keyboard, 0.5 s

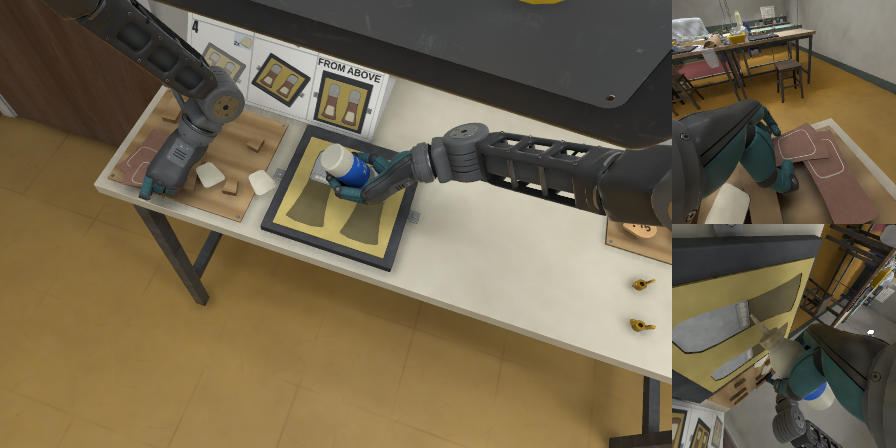R 46 702 483, -79 21 58, -44 46 -77, 12, tips 16 32 123, 21 58 123, 4 60 123, -12 63 121. L -295 783 497, -42 89 15, 35 0 93, 27, tips 17 -18 107, 16 -77 108, 6 -44 69, -10 -40 61. Base. Camera 793, 5 88 46, 100 -5 0

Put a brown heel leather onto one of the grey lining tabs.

R> d60 r34 s22 i8 q3 l6 x12 L> d4 r49 s1 q1 x3
